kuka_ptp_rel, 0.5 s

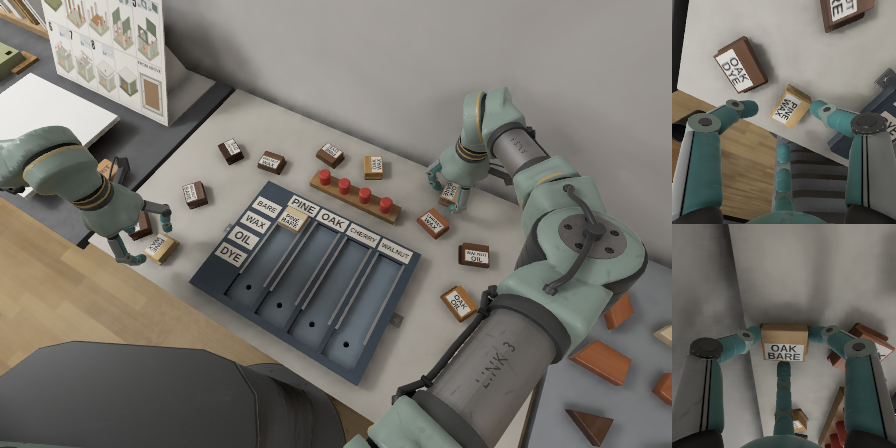R joints 86 49 -102 60 -112 84 42, 593 -463 21, 8 -4 -100, -57 82 -8, 53, tips 0 -36 147, 33 20 147, -25 14 147. L joints 80 39 -87 118 -135 110 -11, 426 152 59, 0 0 -100, 58 -82 0, 67, tips 0 42 147, 36 -21 147, -36 -21 147. Torso joints 389. Base. Camera 163 -249 655, 46 5 -88, 7 -100 -2

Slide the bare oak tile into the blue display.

R: PTP_REL {A1 1.61, A2 0.50, A3 -0.35, A4 1.18, A5 -0.37, A6 1.51, A7 -0.03}
R: GRIP(31.2)
R: SET_thumb({thumb_x 0.0, thumb_y 16.6, thumb_z -4.0})
R: SET_index({index_x -18.0, index_y -10.1, index_z -5.3})
R: SET_middle({middle_x 6.5, middle_y -3.6, middle_z -5.0})
L: GRIP(67.5)
